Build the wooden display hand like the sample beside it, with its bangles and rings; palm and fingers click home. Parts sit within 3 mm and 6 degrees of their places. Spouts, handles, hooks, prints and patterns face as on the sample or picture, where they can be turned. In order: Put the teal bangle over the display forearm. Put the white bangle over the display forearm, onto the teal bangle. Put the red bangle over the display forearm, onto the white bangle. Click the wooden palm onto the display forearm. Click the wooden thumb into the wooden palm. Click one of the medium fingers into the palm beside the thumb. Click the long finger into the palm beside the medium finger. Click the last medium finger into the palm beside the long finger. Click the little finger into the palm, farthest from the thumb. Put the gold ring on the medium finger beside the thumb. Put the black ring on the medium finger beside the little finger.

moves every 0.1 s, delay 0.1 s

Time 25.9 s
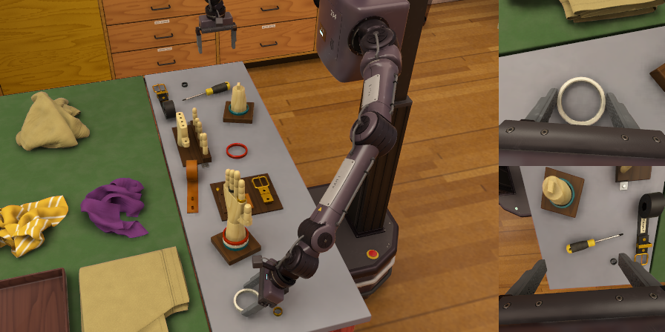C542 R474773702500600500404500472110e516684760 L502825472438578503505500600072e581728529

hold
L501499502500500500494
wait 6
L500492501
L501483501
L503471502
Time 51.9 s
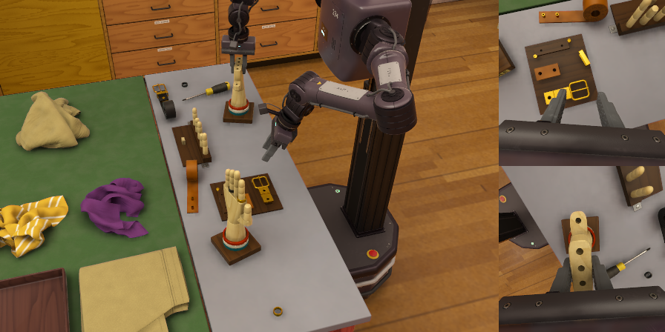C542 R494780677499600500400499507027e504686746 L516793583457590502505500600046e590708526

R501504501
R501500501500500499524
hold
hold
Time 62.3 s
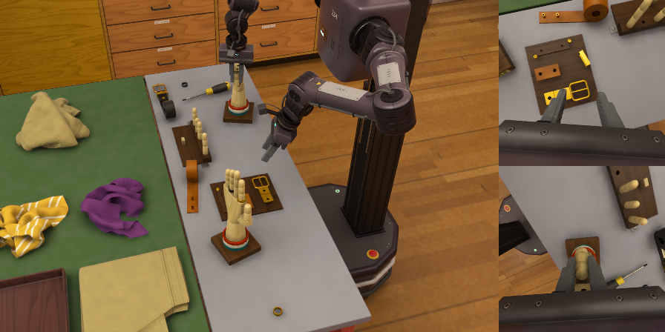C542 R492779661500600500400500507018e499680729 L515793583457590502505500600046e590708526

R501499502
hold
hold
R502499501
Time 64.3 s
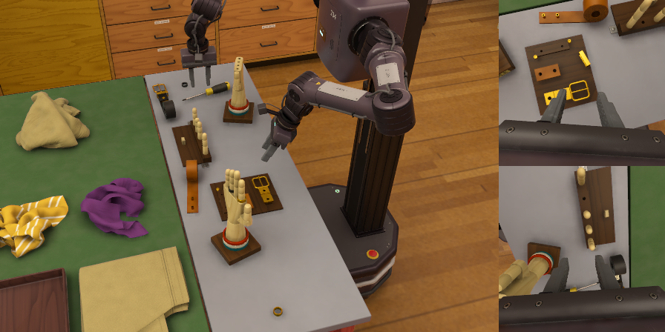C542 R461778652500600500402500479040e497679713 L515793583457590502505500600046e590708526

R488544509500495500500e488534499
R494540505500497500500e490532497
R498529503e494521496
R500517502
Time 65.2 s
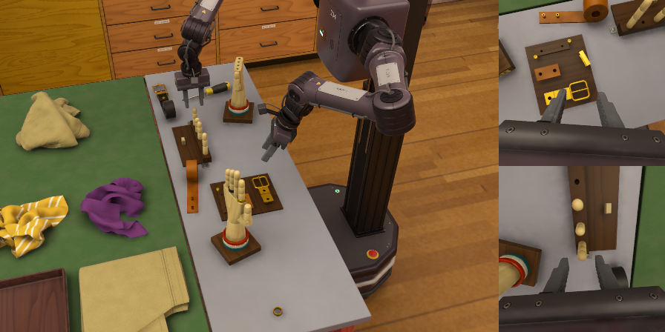C542 R456800655501600500404501472040e491695712 L515793583457590502505500600046e590708526

R501510501
R501519501
R501526501e496523496
R501526501e497524497
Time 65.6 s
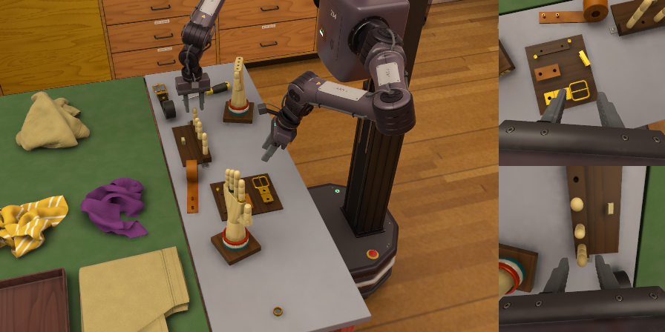C542 R456807655500600500404500472040e490698711 L515793583457590502505500600046e590708526

R501523501
R501516501
R501509501
R501505501
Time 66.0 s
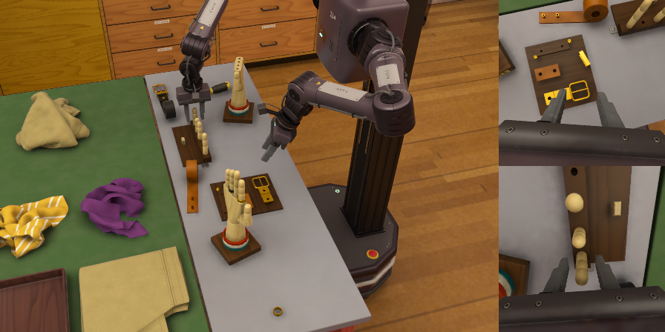C542 R456816655500600500404500472040e489706710 L515793583457590502505500600046e591709526

hold
hold
R501499501500500500460
hold
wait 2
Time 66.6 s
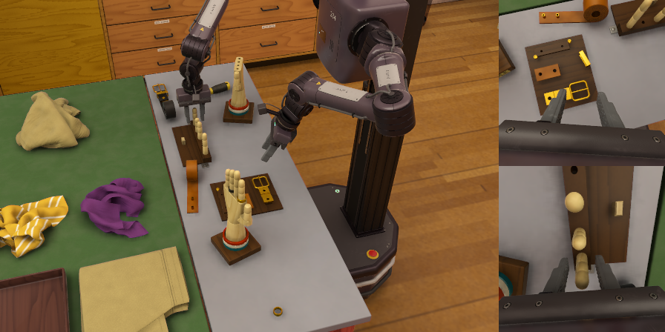C542 R456817655500600500404500472040e489707710 L515793583457590502505500600046e591709526

hold
hold
hold
hold
R501493501
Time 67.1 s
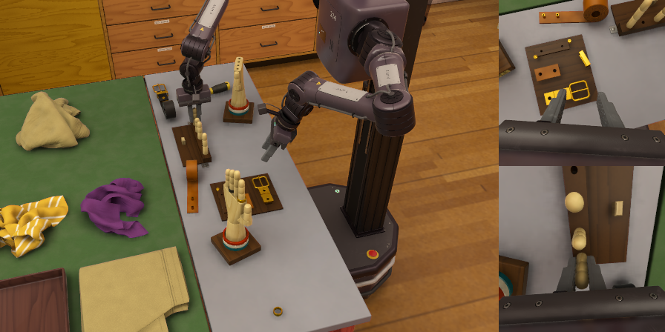C542 R456817655500600500404500472015e489707710 L515793583457590502505500600046e591709526

R501486501
R501479501
R502473501
R503464502500502500500
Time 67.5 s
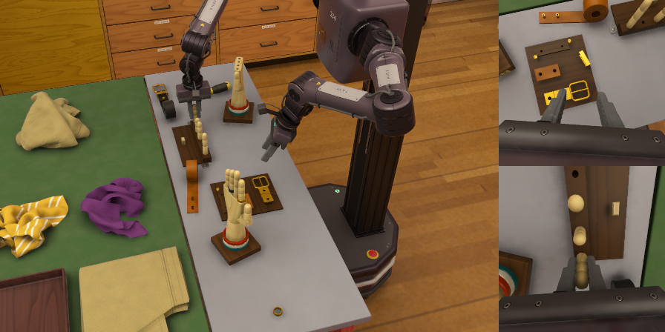C542 R456811655500600500404500472015e489704711 L515793583457590502505500600046e591709526

R506457504500503500500
R512453505500506500500e506474513
R518452507500509500500e507475514
R523454509500510499500e509478519
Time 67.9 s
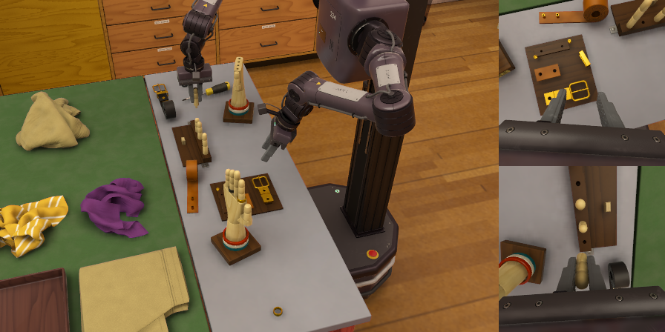C542 R458793656499600499403499477015e492694717 L515793583457590502505500600046e591709526

R528457511500510499500e512475519
R532460513500510500500e515473519
R535463514500510500500e518473520
R538466514500510499500e520474518
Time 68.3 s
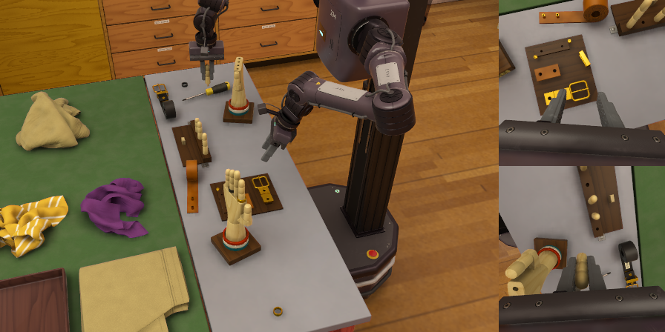C542 R470774661499600499400499492015e497683727 L515793583457590502505500600046e590708526

R539468514501509499500e522473517
R538475515501507499500e520480518
R535483514500505499500e517487517
R524496509e511492509
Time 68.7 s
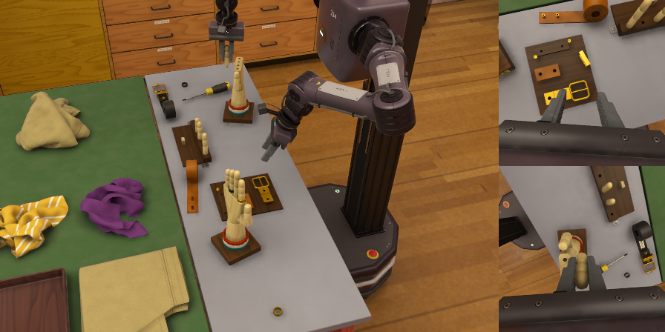C542 R486760667499600500400499506015e507672737 L515793583457590502505500600046e590708526

R512507504e503496501
R504507501e499499498
R501502501
hold
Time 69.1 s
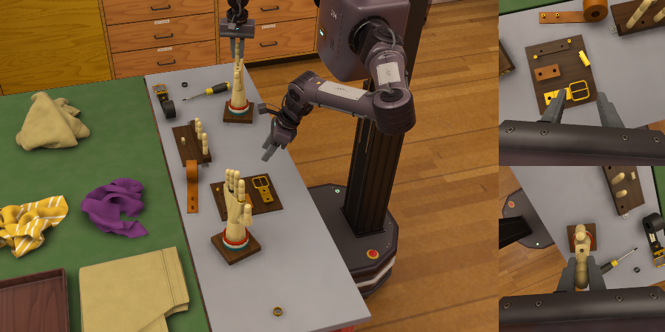C542 R493760669500600500400500508015e510669739 L515793583457590502505500600046e590708526

hold
hold
hold
R500500500
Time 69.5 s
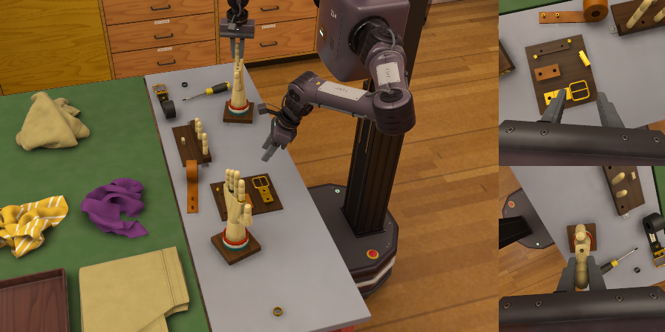C542 R493760669500600500400500508015e510669740 L515793583457590502505500600046e590708526

hold
R501500500
hold
hold
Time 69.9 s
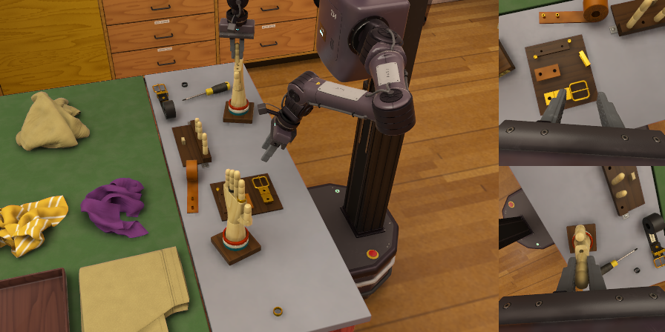C542 R493761669500600500400500508015e510670739 L515793583457590502505500600046e590708526

hold
R501501501
R502502501
R502505501
R501508501
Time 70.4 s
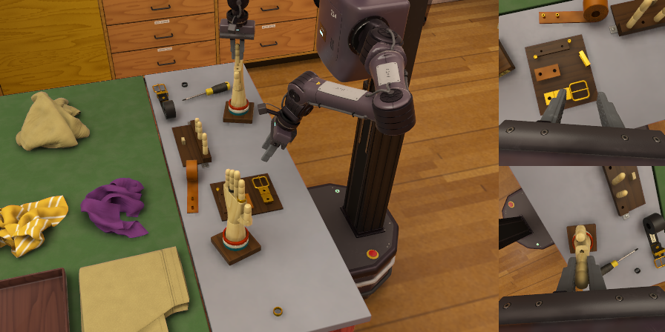C542 R493761669499600500400499508015e509670739 L515793583457590502505500600046e590708526

R501511501
R501512501
R501513501
R501513501
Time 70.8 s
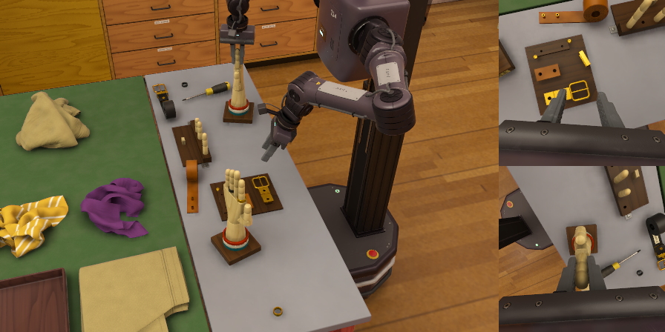C542 R493767669500600500400500508015e508672739 L515793583457590502505500600046e590708526

R501511501
R501513501
R501514500500500499500
hold
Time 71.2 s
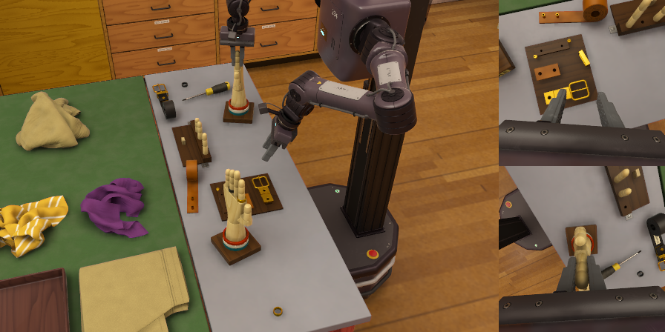C542 R493768669499600500400499508015e506673738 L516793583457590502505500600046e590708526

hold
hold
R502511502
R502507502
R501504501
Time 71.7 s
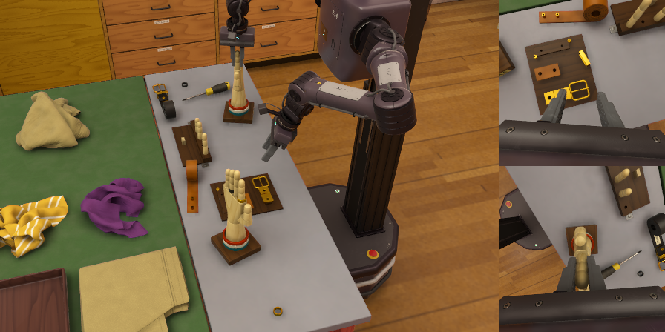C542 R493768669500600500400500508015e506673738 L515793583457590502505500600046e590708526

R502501501500500500519
R502500501e501497498
hold
hold
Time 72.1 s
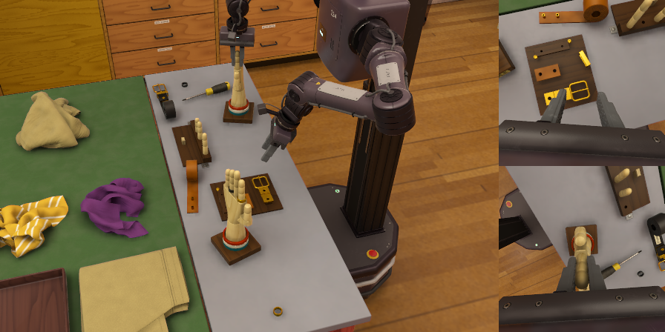C542 R493768669500600500400500508020e507672738 L515793583457590502505500600046e590708526

hold
R501499501
R500498501
R500492500
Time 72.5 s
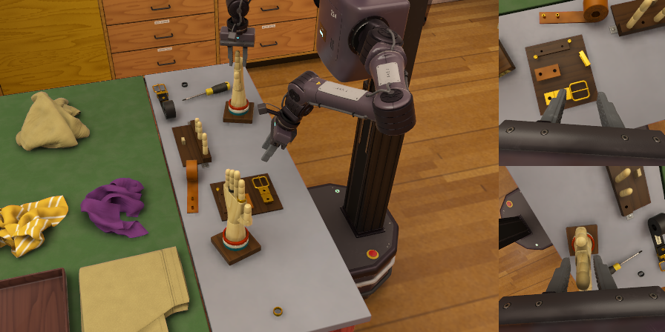C542 R493768669500600500400500508034e507672738 L515793583457590502505500600046e590708526

R501487496
R501489481500498500500
R501496465500496500500
R500509455500494500500e485498453
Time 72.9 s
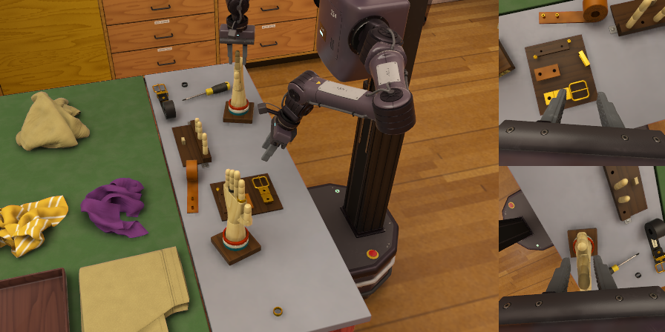C542 R493764663500600500400500506034e507670735 L515793584457590502505500600046e590708526

R499521451500492500505e484504448
R494526453500491500500e484511447
R488527456499490500500e487515449
R481528460499490500500e491517452
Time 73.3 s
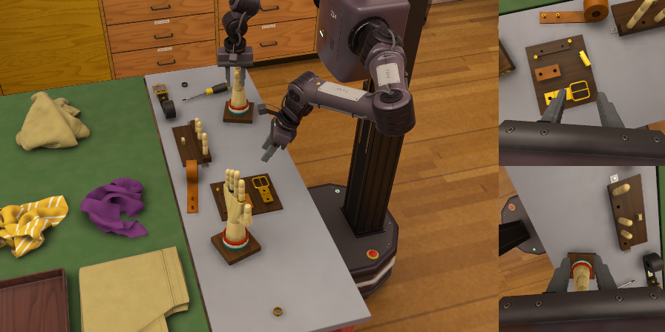C542 R491773642500600501400501493034e500672713 L515793583457590502505500600046e590708526

R474529463499490501500
R468528467499490501500
R464527471499490500500
R464526475499493501500
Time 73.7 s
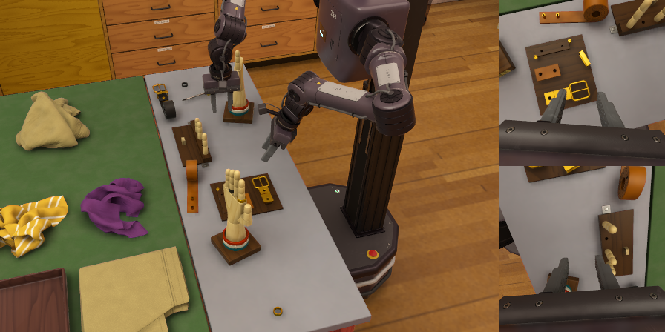C542 R479786625501600500402501478039e498680692 L515793583457590502505500600046e590708526

R467524479499495501500
R478520487e500527476
R489514494e498523488
R496507500e498515495
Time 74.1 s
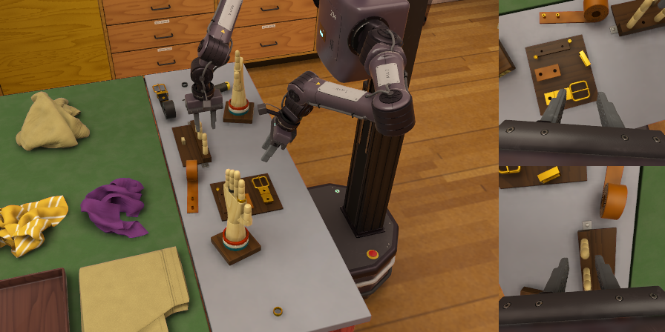C542 R468796616501600500404501472039e498692679 L515793583457590502505500600046e590708526

R499502502500500501500
hold
hold
R500505502
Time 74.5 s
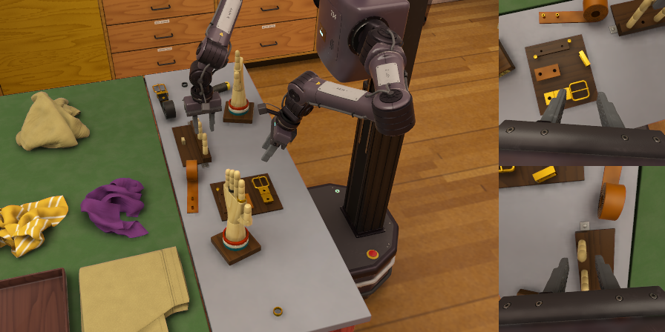C542 R467797616500600500404500472039e498695678 L515793583457590502505500600046e590708526

R500512502
R501522502e498521495
R501530502e497528496
R501532502e498528495
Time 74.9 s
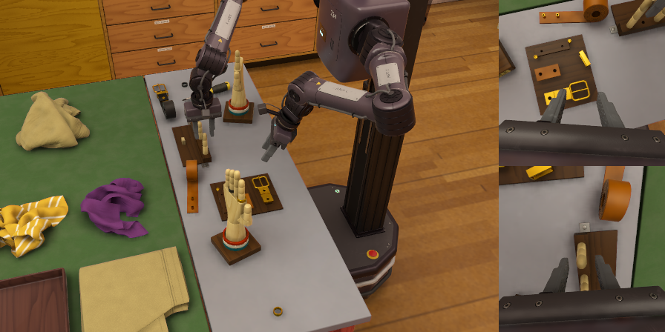C542 R467804616500600500404500472039e497699677 L515793583457590502505500600046e590708526

R500529501e500529494
R501520501
R501512501
R501505501
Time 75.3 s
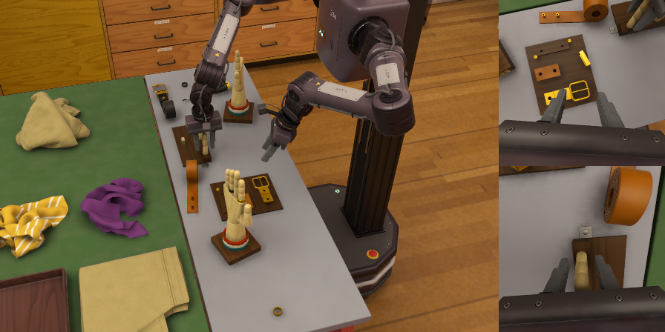C542 R467816616500600500404500472039e497710676 L515793583457590502505500600046e590708526

hold
R501499502
R501499502500500500461
hold
hold
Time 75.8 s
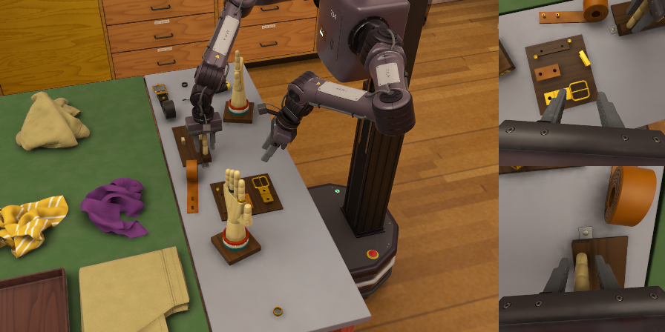C542 R467817616500600500404500472039e497711676 L515793583457590502505500600046e590708526

hold
hold
hold
hold
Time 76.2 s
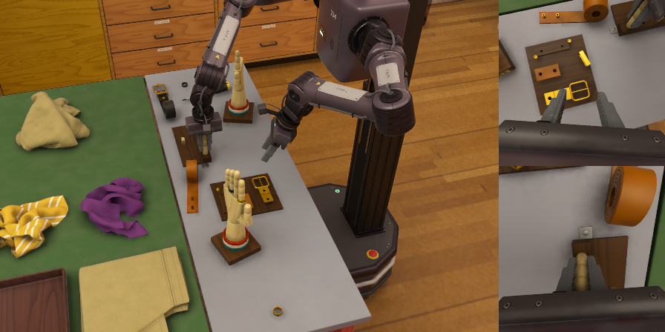C542 R467817616500600500404500472016e497711676 L515793583457590502505500600046e590708526

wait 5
R501499502
hold
hold
hold
R501492501
R501485502
R501478502
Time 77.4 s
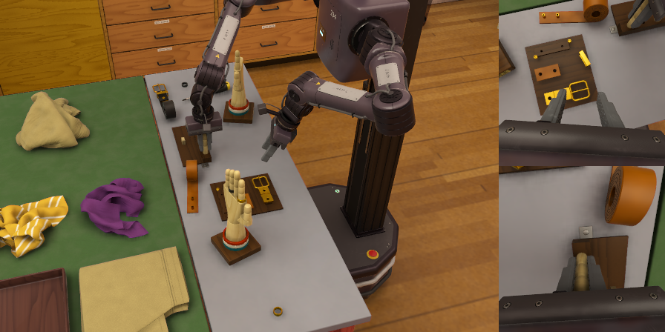C542 R467816616500600500404500472016e496710676 L515793583457590502505500600046e590708526

R501472502
R502463505500501500500
R505456509
R507452515500502500500e498470521
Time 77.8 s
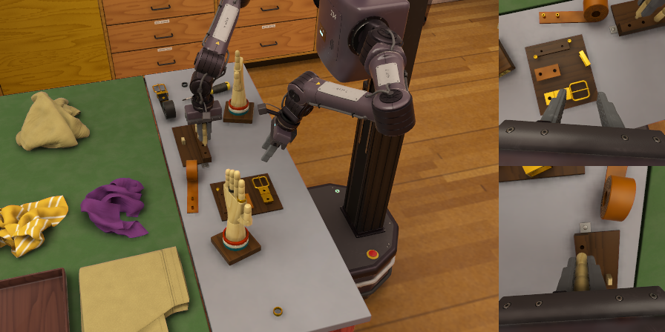C542 R467803617500600500404500472016e495703680 L515793583457590502505500600046e590708526

R509452521500504500500e499469526
R511454526500505499500e500471530
R512456529500506499500e502473532
R514459532500506500500e507469532
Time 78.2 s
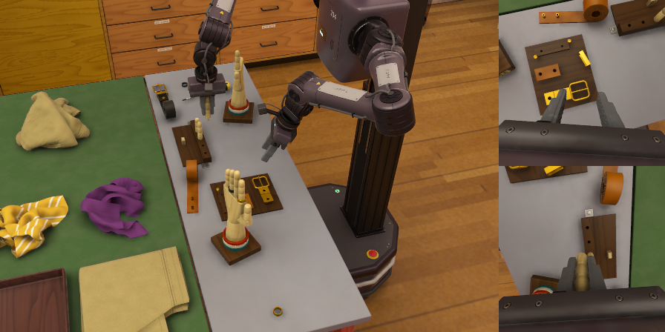C542 R471782625500600499403499477016e494689693 L515793583457590502505500600046e590708526

R515462534500506500500e510469533
R516463536500506499500e514469534
R516464538500506499500e516474535
R516465539501506499500e519476536
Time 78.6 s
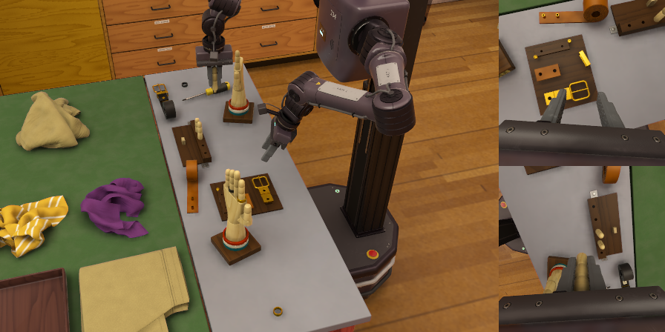C542 R476765639499600499401499486016e499674709 L515793583457590502505500600046e590708526

R517466539501506499500e522477535
R517467540500506500500e526478535
R517470541500506500500e529481536
R519475543500506499500e526490538
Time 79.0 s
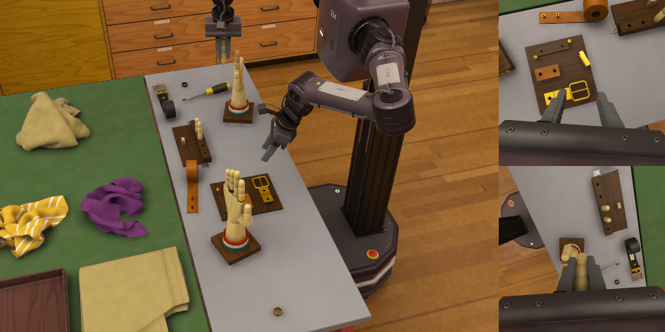C542 R483749657499600499400499496016e509664727 L515793583457590502505500600046e590708526

R519483544500506499500e522501539
R517504541501506500500
R516525533501505500500
R510536514500503499500
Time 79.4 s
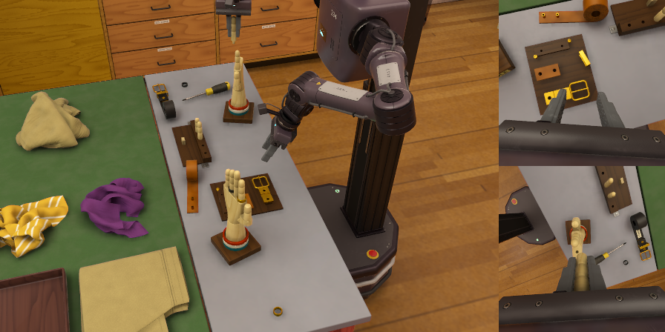C542 R491744675499600499400499505016e519664745 L515793583457590502505500600046e590708526

R505538496
R502528489e486504487
R501515490
R501506495
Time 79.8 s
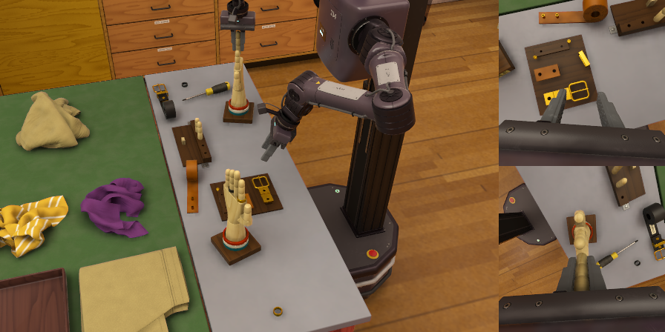C542 R493759676500600500400500507016e514670746 L515793583457590502505500600046e590708526

hold
hold
hold
hold
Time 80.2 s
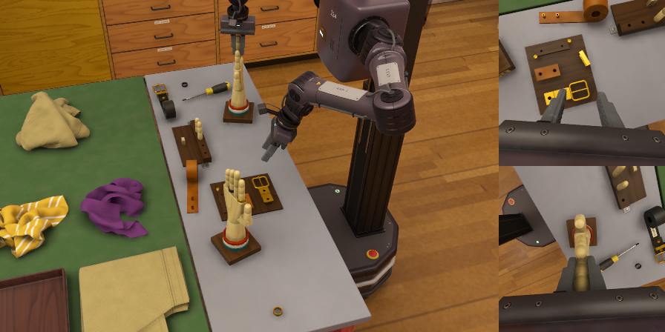C542 R494760675500600499400500507016e513670745 L515793583457590502505500600046e590708526

hold
hold
R501500500
hold
hold
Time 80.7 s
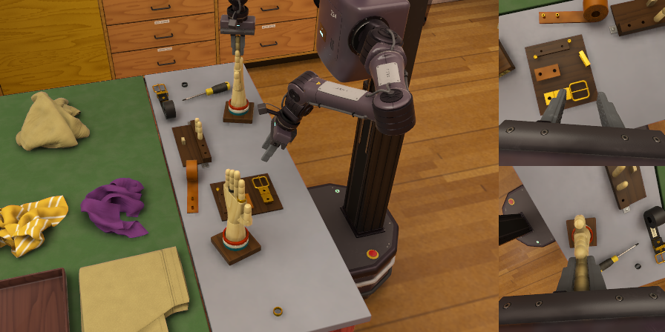C542 R493761675500600499400500507016e513670745 L515793583457590502505500600046e590708526

R501501500
R501503500501501501500
R501505501
R501508501500500500500
R501511501
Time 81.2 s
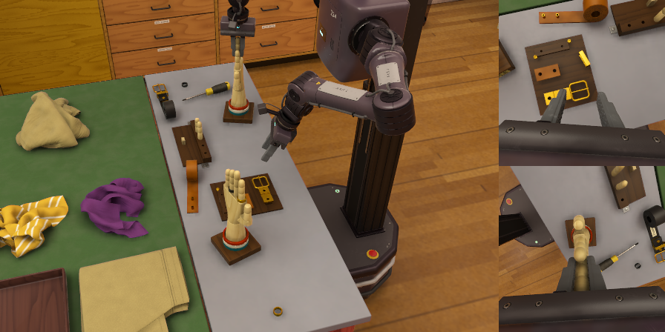C542 R493762675499600500400499508016e512670744 L515793583457590502505500600046e590708526

R501512501
R502513501
R501513500
R501511501
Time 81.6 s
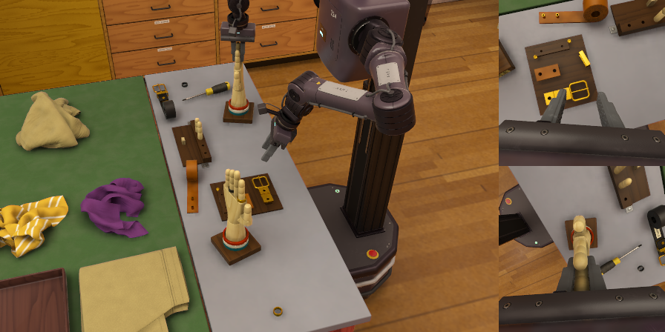C542 R494768675500600500400500508016e510672743 L515793583457590502505500600046e590708526

R501513500
hold
hold
hold
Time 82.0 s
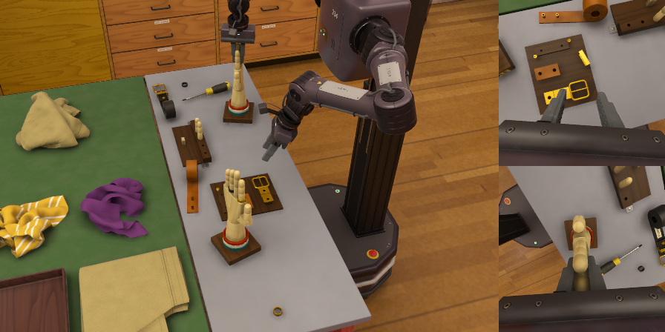C542 R493768675499600500400499508016e509673742 L516793583457590502505500600046e590708526

hold
R501510501
R501506501
R501503500
R501500500500500500519e501496498
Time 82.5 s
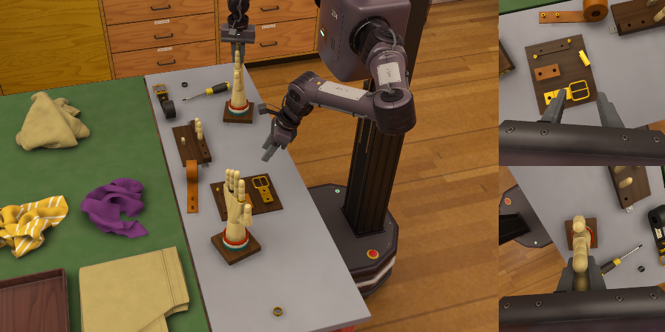C542 R493768675500600500400500508016e509673743 L515793583457590502505500600046e590708526

R501499500
hold
hold
hold
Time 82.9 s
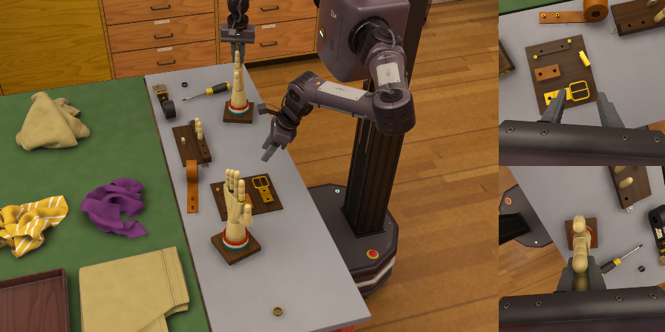C542 R493768675500600500400500508016e510672742 L515793583457590502505500600046e590708526

hold
R501499502
R501496507
R500493514
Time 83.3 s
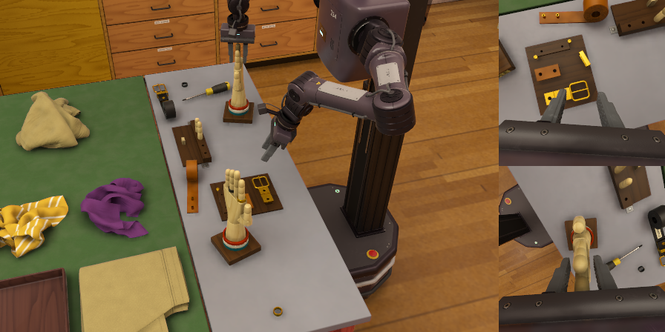C542 R493768675500600500400500508035e510672743 L515793583457590502505500600046e590708526

R492491524500499500500
R482491529500498500500
R467498521500497500500
R454507509500494500500e489500487
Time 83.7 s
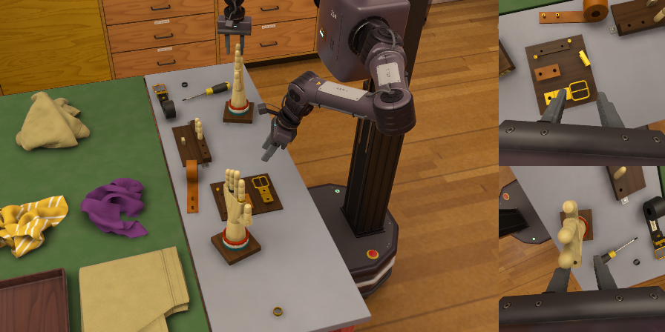C542 R489764684500600500400500507035e514674751 L515793583457590502505500600046e590708526

R450514496500493500500
R452517486500493501504e473509469
R460519475501492501500e471513463
R468519465500492501500e471516458
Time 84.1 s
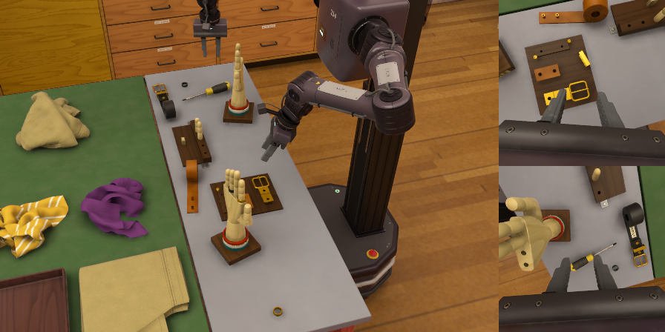C542 R468769683500600500400500497035e507675742 L515793583457590502505500600046e590708526

R480518456500493501500e474518457
R491518451500493501500e479515455
R500517448499492501500e485512454
R505517449499492500500e489511455
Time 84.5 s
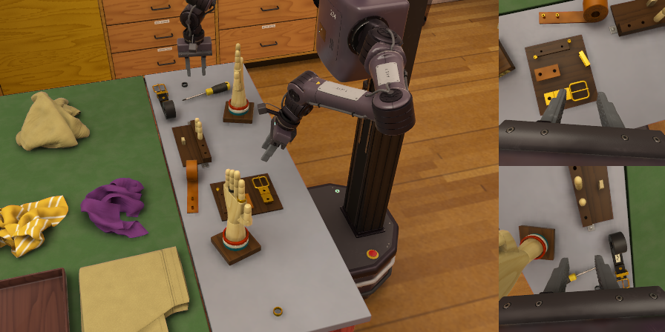C542 R458778665500600501401500485039e497682723 L515793583457590502505500600046e590708526

R507520451500493500500
R507525455500494501500
R506532465499495501500
R504533476
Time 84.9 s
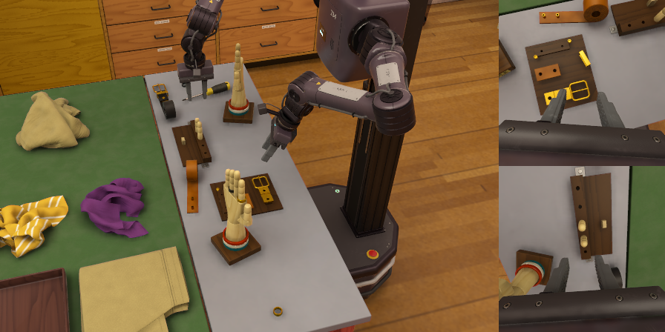C542 R460787643500600501403500475039e493688704 L515793583457590502505500600046e590708526

R502527488
R502517497
R502508500
hold
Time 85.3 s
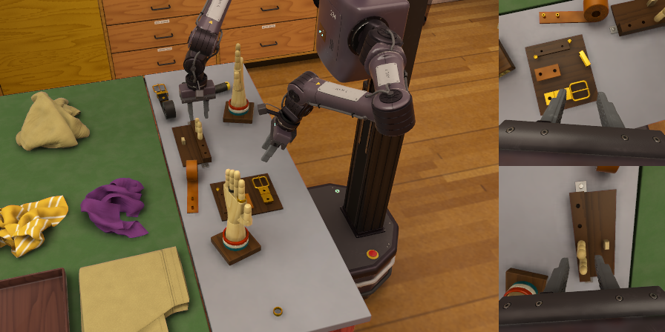C542 R461799635500600500404500473039e492696696 L515793583457590502505500600046e590708526

hold
hold
hold
R500499502
R500499503
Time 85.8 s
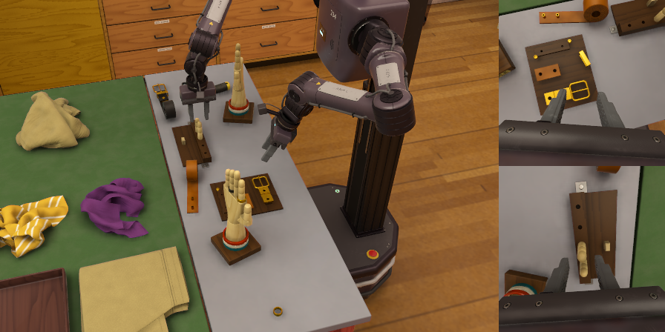C542 R461800635499600500404499473039e492696696 L515793583457590502505500600046e590708526

hold
hold
hold
R501504501500499500500
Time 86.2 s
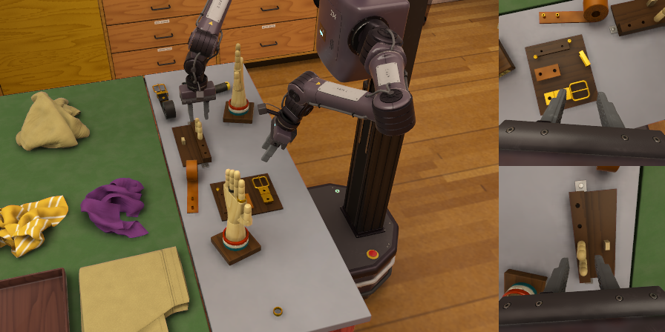C542 R461800636499600500404499473039e492696696 L515793583457590502505500600046e590708526

R501510501500498499500
R501519501
R501526501e499516492
R501527501e500515490
